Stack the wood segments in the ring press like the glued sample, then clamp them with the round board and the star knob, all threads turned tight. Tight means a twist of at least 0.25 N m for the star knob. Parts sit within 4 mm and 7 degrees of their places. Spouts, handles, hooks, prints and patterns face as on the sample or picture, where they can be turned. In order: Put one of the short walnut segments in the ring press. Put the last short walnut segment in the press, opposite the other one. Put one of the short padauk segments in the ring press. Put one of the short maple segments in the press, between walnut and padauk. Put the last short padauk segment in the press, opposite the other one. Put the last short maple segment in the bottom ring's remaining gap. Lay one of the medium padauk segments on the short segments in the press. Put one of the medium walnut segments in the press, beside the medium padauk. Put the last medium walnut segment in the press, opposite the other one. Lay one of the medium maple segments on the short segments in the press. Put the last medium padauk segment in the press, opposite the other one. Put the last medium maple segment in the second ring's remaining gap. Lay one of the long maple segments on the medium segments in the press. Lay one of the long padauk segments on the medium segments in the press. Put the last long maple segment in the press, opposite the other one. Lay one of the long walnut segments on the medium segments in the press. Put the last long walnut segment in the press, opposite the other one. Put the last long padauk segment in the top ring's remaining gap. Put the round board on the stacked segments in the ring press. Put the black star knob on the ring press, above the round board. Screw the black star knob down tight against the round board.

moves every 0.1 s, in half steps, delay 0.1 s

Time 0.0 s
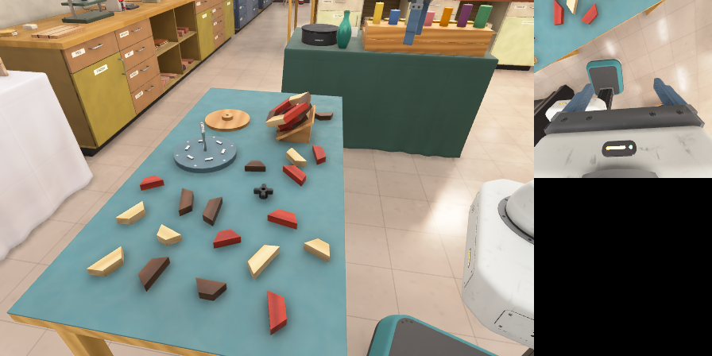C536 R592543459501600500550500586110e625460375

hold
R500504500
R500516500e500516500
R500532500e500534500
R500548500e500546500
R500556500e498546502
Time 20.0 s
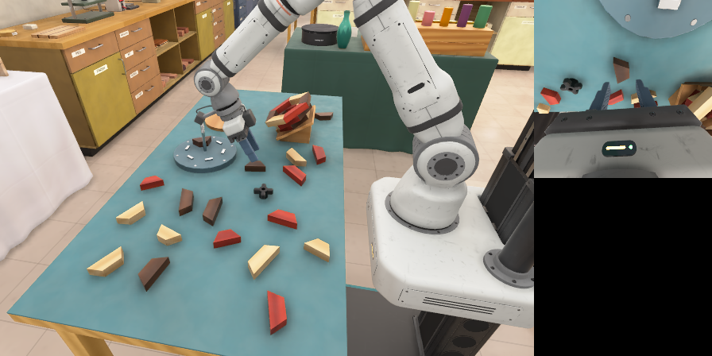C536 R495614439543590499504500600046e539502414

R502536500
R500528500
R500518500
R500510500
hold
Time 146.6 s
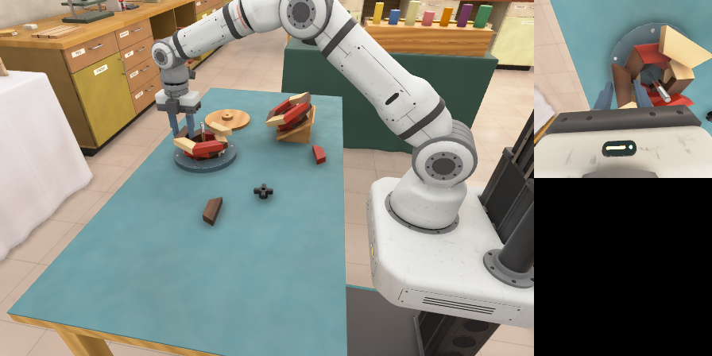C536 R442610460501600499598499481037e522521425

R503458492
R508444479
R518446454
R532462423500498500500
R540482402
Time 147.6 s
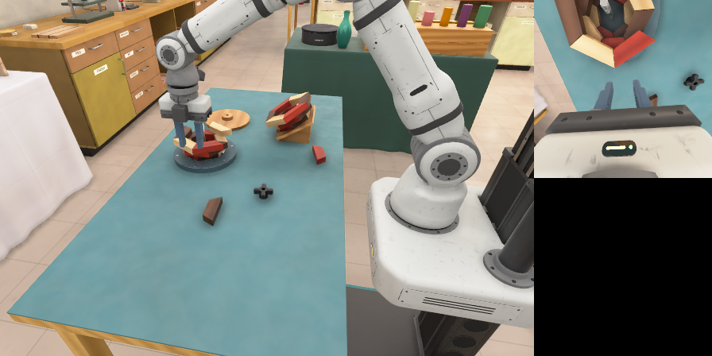C536 R456601426500600500599500483036e537502408

R544534396
R542536396500498498500
R540536404
R535534417498498500500
R527530438
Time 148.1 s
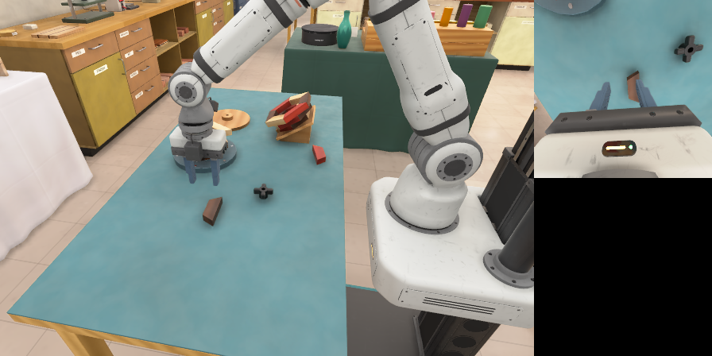C536 R467610400501600501599499485046e542497397

R517522459
R508512477
hold
hold
R500500500
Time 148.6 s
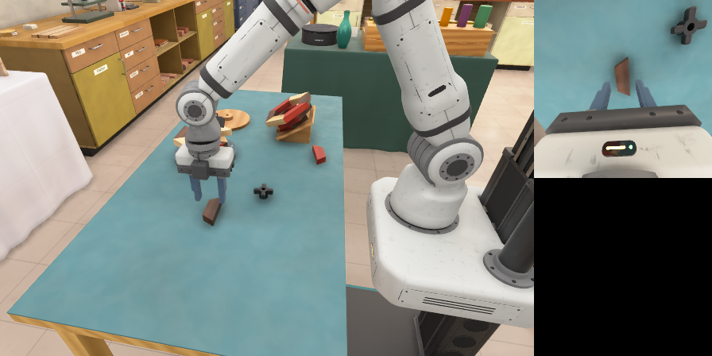C536 R470614392500600500599500485046e543497393

hold
R500508500
R500520500
R500532500
R500536500
R500532500
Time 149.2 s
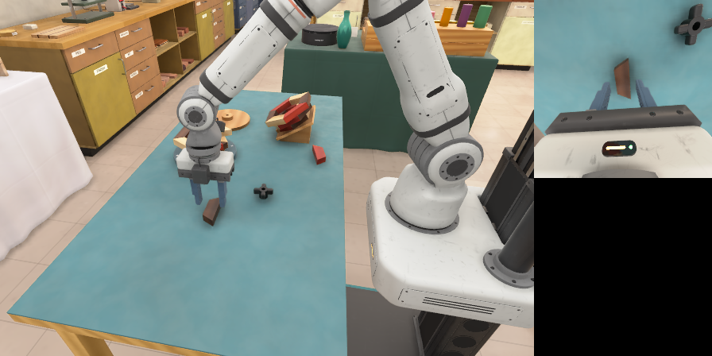C536 R470618392501600500599499485046e541498393

R500524500
R500514500
hold
hold
R500498500500500500460
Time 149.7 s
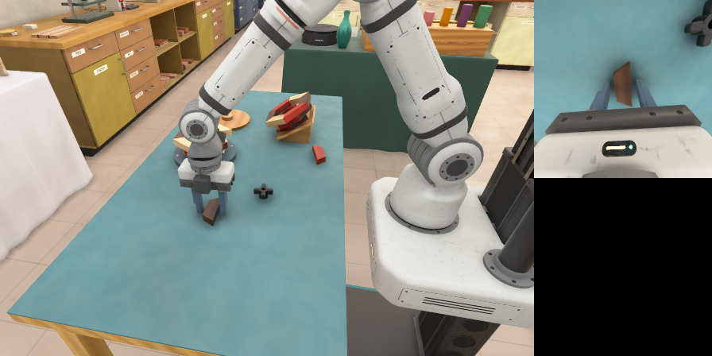C536 R470623392500600500599500485046e538500393

R500498500500500500460
R500500500500500500460
R500500500500500500460
R500500500500500500465
hold
hold
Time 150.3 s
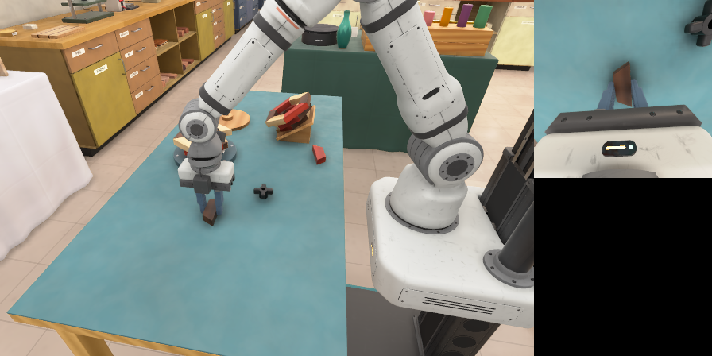C536 R470623392501600500599499485027e538500393

hold
R500484500
R500468504
R502452522
R502446546
R502442574
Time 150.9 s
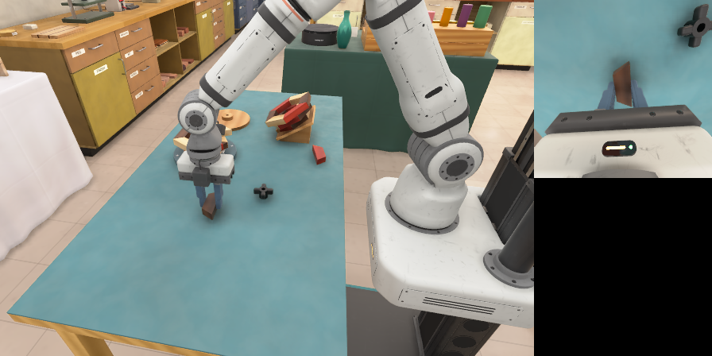C536 R470618394500600500599500485027e541498394

R506446594500502500500
R507454606
R505460608502502500500
R503466610502502500500
R505470612
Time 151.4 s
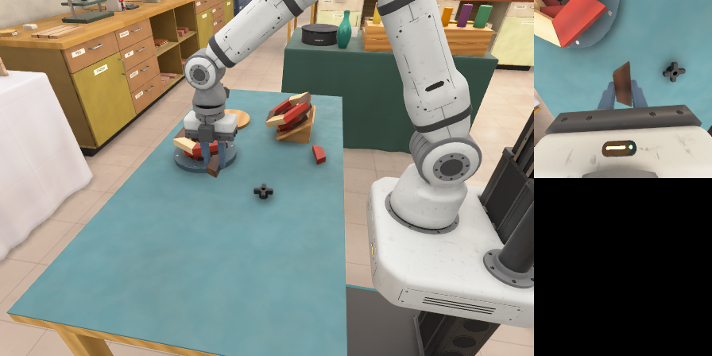C536 R471605417500600500599500484027e548495403

R505476614500502498500
R505482612
R504494602502502500500
R503504584
R502512554
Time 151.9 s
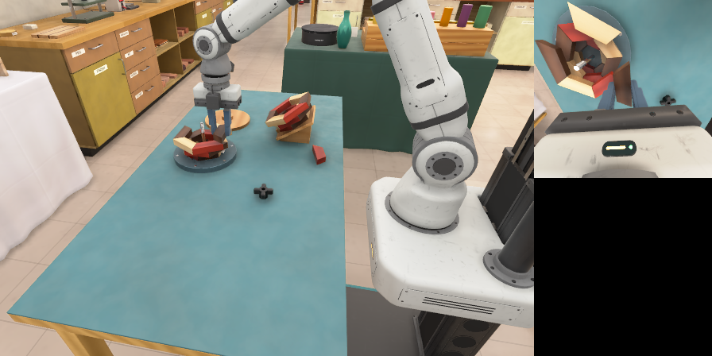C536 R472600446501600499598499482027e547497414

R500518528
R501512510500502500500
hold
hold
hold
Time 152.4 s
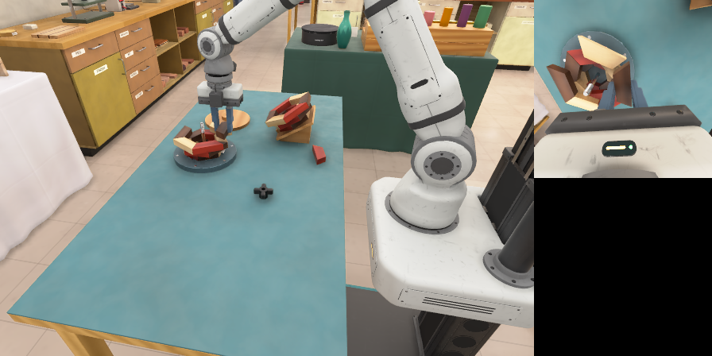C536 R472602454501600500598499481027e545499418

R500512500
R500522500
R498526500
R496524500
R496520500
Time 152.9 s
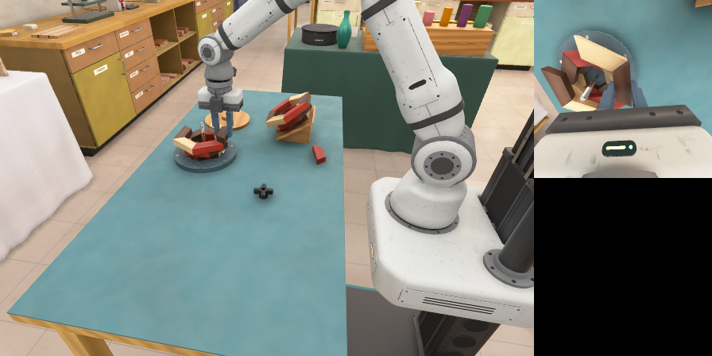C536 R472607454501600500598499482027e544500419

R498516500
R500510500
R500508500
hold
hold
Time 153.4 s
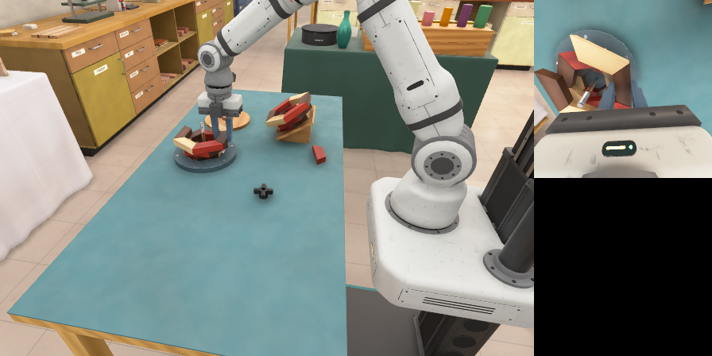C536 R472610454501600500598499482027e542501419

hold
R500500500500498500510
R500500500500498500509
R500500500500500500500
hold
R500498500
R500484500
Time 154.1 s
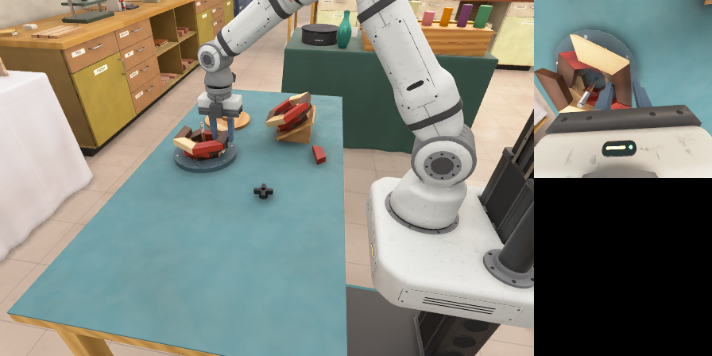C536 R472610454501600500598499482036e542501419

R502468500
R514452499
R532444499500498500500
R562454501500494500500
R590472501500490500500
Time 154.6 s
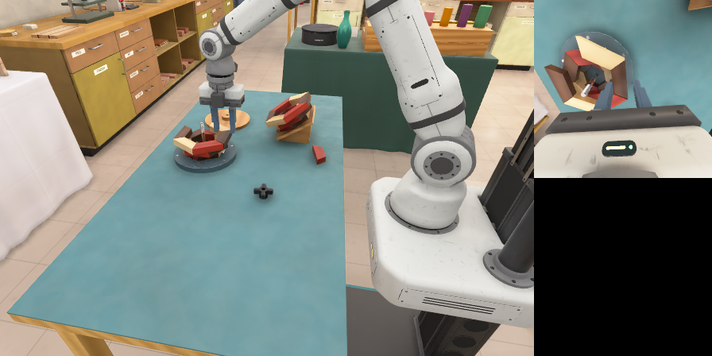C536 R474601454501600500598499482036e547498417

R608492499500490500500
R612506499500490500500
R614518501500490498500
R612524501500490498510
R612528499500490498500
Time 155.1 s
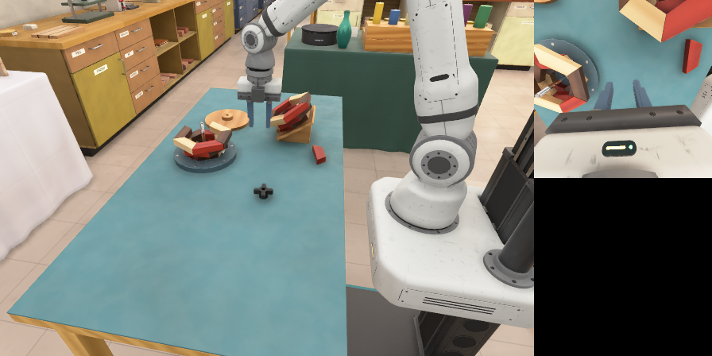C536 R501600454500600500600500491036e566489412

R610532499500490500500
R608536499502490500500
R604538500502490498500
R594536500500492498500
R578532500500494498500
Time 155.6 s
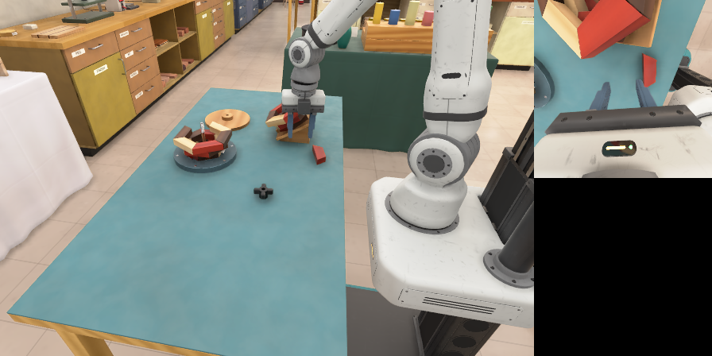C536 R529608454500600500600500500046e579485408

R554526500500494500500
R532518499
R514508501
hold
hold
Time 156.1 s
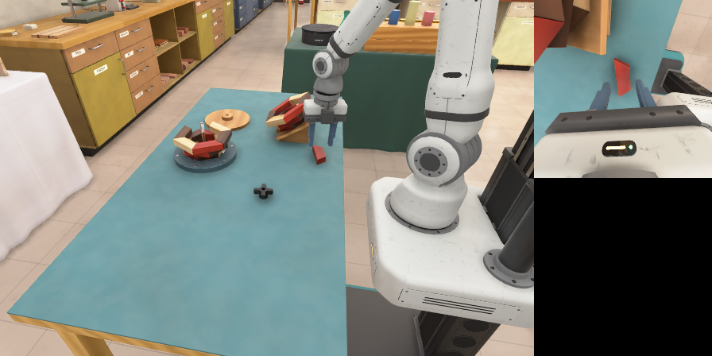C536 R542614454500600499600500505046e582484408

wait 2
R500500500
R500508500
R500520500
R500532500
R500536500
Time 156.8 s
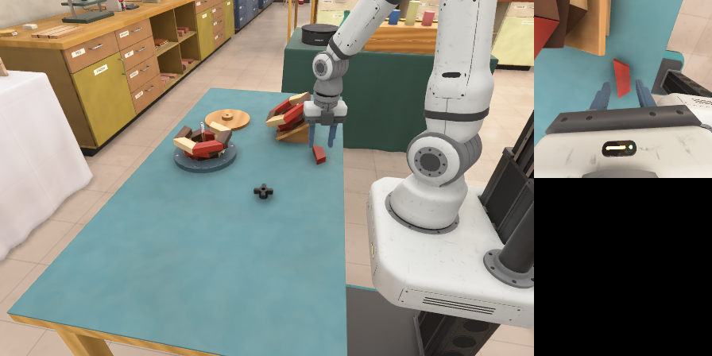C536 R542616454500600500600500504046e581485410

R500532500
R500524500
R500514500
hold
hold
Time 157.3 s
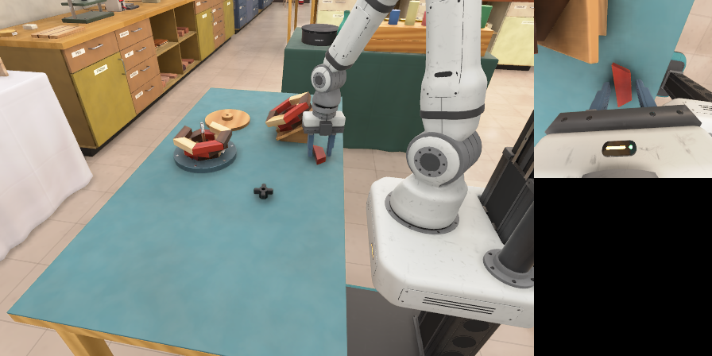C536 R542623454500600500600500504046e576487415

R500498500500500500460
R500500500500500500460
R500500500500500500460
R500500500500500500460
R500498500500500500465
hold
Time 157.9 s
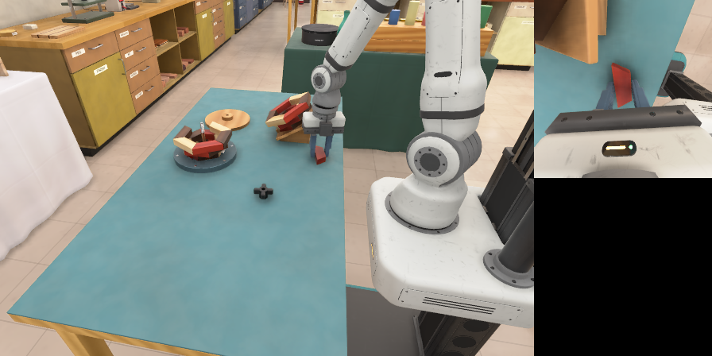C536 R542623453500600500600500504028e576487415

hold
hold
R500488500
R496474500500502500500
R478462498500510500500
R451458494500518500500
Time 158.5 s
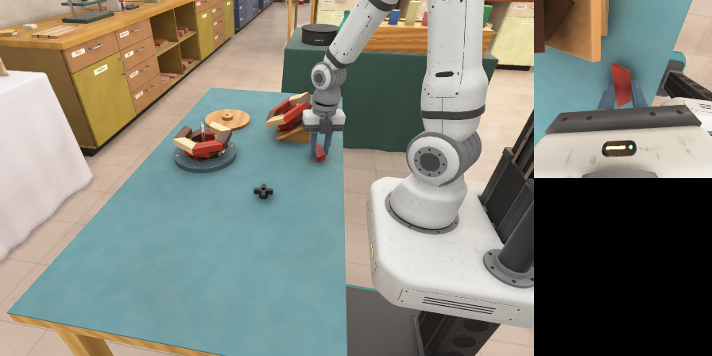C536 R542621454500600500600500504027e578486413

R423454490500528500500
R407450490500534500500
R399450492500538500500
R397450494498540500500
R398454498498540500500
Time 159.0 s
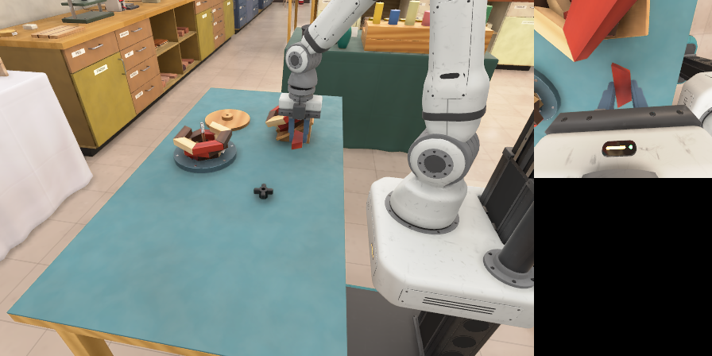C536 R523609452501600500598499479027e575486409

R400456502500540502500
R400458508500540502500
R401460512500538502500
R401464520500538500500
R404468526500540500500
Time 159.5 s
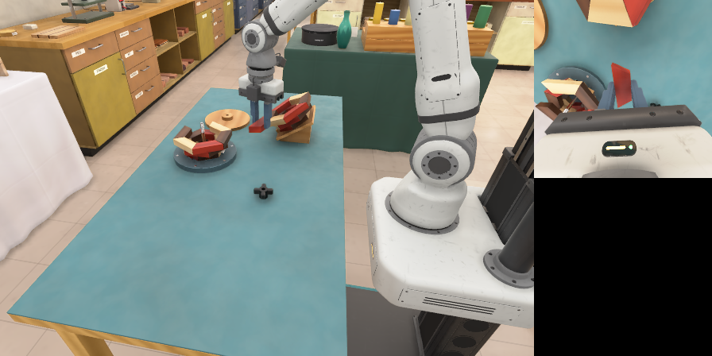C536 R496597453501600500584499446027e564489412

R404472532500540502500
R407476536500540502500
R407484540500540502500
R407492544500538500500
R410506548500538500500
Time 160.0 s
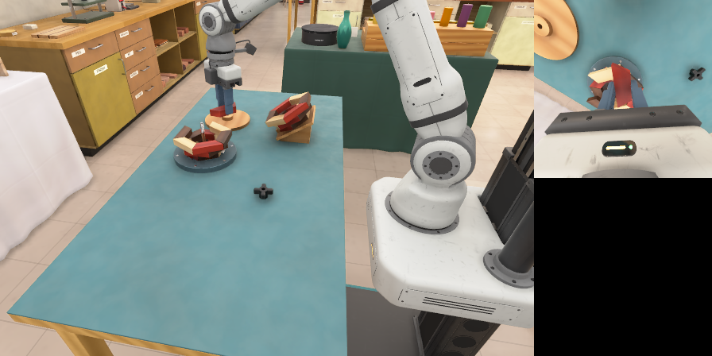C536 R472590461501600500559499419027e547498419

R416522547500536502500
R435542537502528502500
R458554526502518502500
R479548512500510502500
R492532505
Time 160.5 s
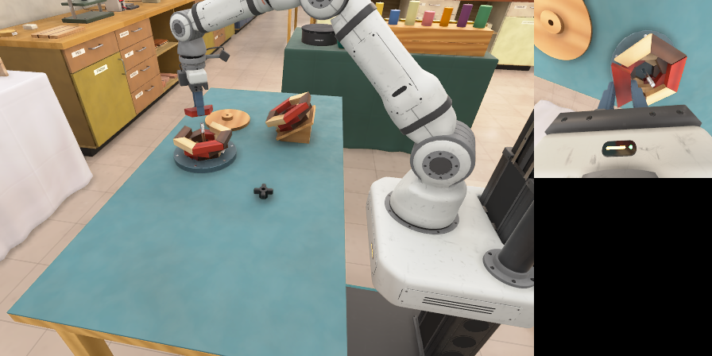C536 R453598471501600500535500406027e531513428

R500516502
hold
hold
hold
R500510498
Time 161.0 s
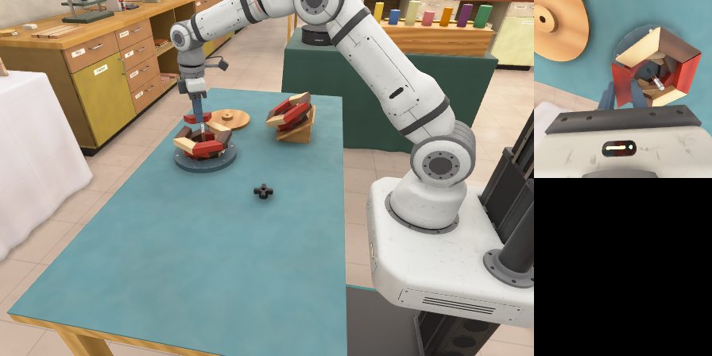C536 R452603472500600500533500406027e529515429

R500522498
R502528498
R502524498502500500500
R502518496
R502514496
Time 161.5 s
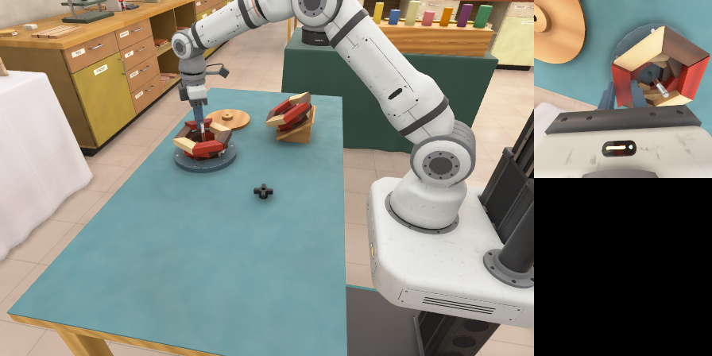C536 R452608471500600500533500406027e528516429

R500510498
R500506500
R500504500
hold
hold
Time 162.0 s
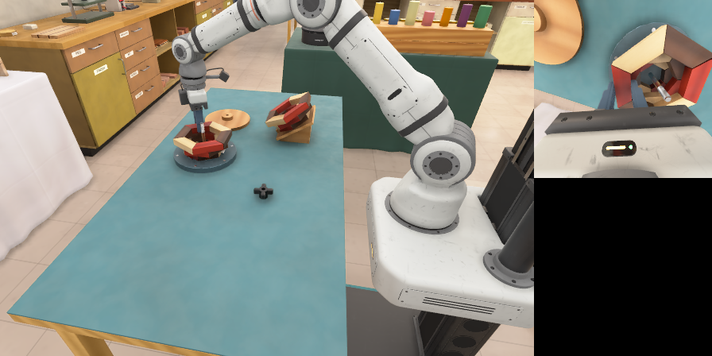C536 R452610471500600501533500406027e528517429

R500500500500500500510
R500500500500500500509
hold
hold
R502496500
R502484500
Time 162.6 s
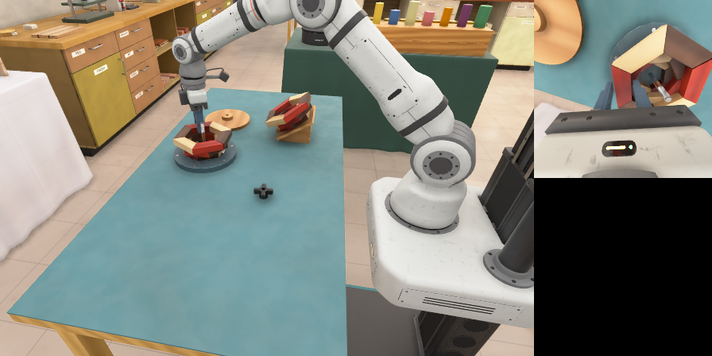C536 R452610471500600501533500406036e528517429

R502466502
R505448512
R510440527
R520454555
R531476582
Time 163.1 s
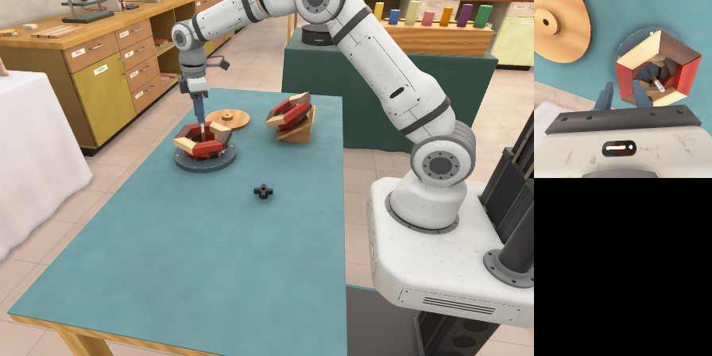C536 R453601473500600501533500406036e530514430

R536506599
R539526605500500498527
R539540603
R538546599500500500500
R533546588
